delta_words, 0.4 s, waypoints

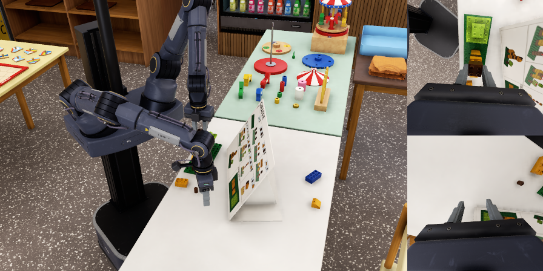R -42 983 1016, 0 100 0, -17 0 99, 52. L -58 964 1375, 0 100 1, 94 0 -35, 31. Base. Camera 1118, -3 58 81, 100 5 0

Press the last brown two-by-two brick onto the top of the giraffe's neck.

R right 0 L down 6 tipaway 0 close 10
